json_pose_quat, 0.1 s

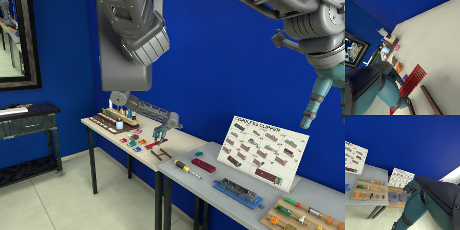R 392 -509 1401, 0 0 -100, 100 0 0, 96, tips 15 -12 123, 21 106 124, 4 106 125, -13 107 122. L 191 464 926, -31 -10 -95, 34 -94 -2, 19, tips 15 -24 124, 16 -71 125, 6 -45 65, -10 -42 58. Base. Camera -22 -839 1534, 22 93 -30, 97 -22 3
{"right": {"position": [0.392, -0.509, 1.401], "rotation": [0.000, -0.707, -0.707, -0.001], "gripper": 0.096, "thumb": [0.015, -0.012, 0.123], "index": [0.021, 0.106, 0.124], "middle": [0.004, 0.106, 0.125], "ring": [-0.013, 0.107, 0.122]}, "left": {"position": [0.191, 0.464, 0.926], "rotation": [0.021, 0.971, 0.174, -0.162], "gripper": 0.019, "thumb": [0.015, -0.024, 0.124], "index": [0.016, -0.071, 0.125], "middle": [0.006, -0.045, 0.065], "ring": [-0.010, -0.042, 0.058]}, "base": [0.000, 0.000, 0.000]}

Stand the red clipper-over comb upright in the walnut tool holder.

{"right": {"rotation": [0.000, -0.707, -0.707, 0.000]}, "left": {"position": [0.178, 0.497, 0.957], "rotation": [0.010, 0.979, 0.185, -0.087], "gripper": 0.004, "thumb": [0.015, -0.030, 0.123], "index": [0.016, -0.063, 0.124], "middle": [0.006, -0.045, 0.064], "ring": [-0.010, -0.043, 0.057]}}
